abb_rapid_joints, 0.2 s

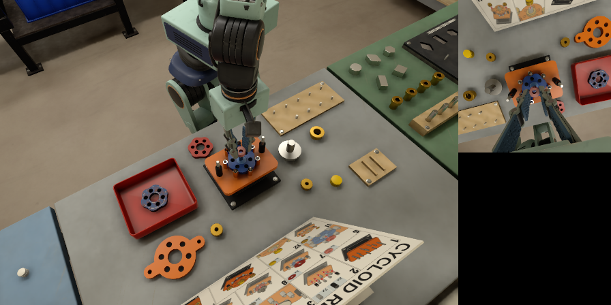R joints 6 24 -40 126 25 37 -48, 318 -249 128, 1 -1 -100, -27 -96 0, 23. Torso joints 421. Base. Camera 566 -515 682, -39 36 -85, 73 69 -4
MoveAbsJ [6.2,23.7,-39.6,126.0,25.0,37.5,-48.0], vmax, fine, tool0;
g_MoveTo 22.9;
Set_torso [421.4];
Set_base [0.0,0.0,0.0];

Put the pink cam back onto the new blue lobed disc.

MoveAbsJ [6.9,24.4,-38.9,126.2,25.9,36.6,-48.8], vmax, fine, tool0;
g_MoveTo 0.0;
